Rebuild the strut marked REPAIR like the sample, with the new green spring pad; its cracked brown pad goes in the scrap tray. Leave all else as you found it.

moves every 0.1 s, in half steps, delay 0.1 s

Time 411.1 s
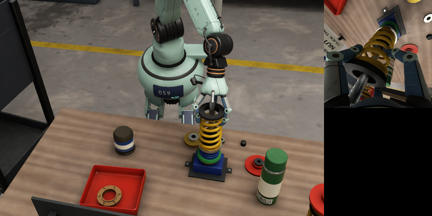C541 R534716478492591460595519524059t500452647i521513644m465522646e506614570

hold
hold
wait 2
Ri496497498m514483495
hold
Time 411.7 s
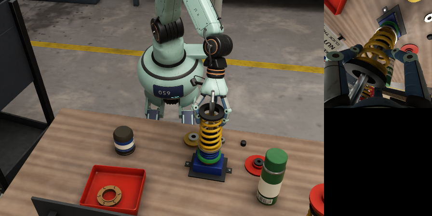C541 R534716478492591459595519524059t500452647i521513643m465521646e506614570

Ri501500500m513482495
hold
hold
R500498500
R500494500i496498498m515484495
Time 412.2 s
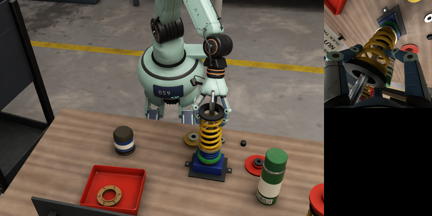C541 R534716478492591459595519524060t500452647i521512643m464521646e506614570

R500494502i499500500m514482495
R500496504
R500500504
R500502502
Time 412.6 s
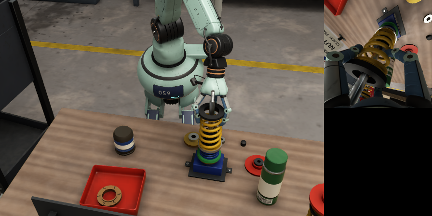C541 R534716479492591459595519524060t500452647i521513643m465521646e506613571

R500504500
Ri496498498m514484495
hold
Ri501500500m514483495
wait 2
R500496500500500500500
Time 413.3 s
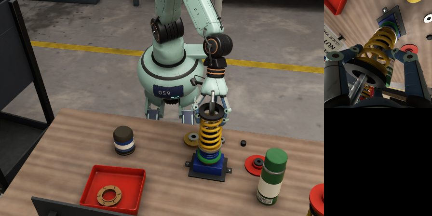C541 R534716479492591459595519524059t500452647i521512643m465521646e506613571

Ri496498499m515484495
R500498500i499500500m514482495
hold
R500496502
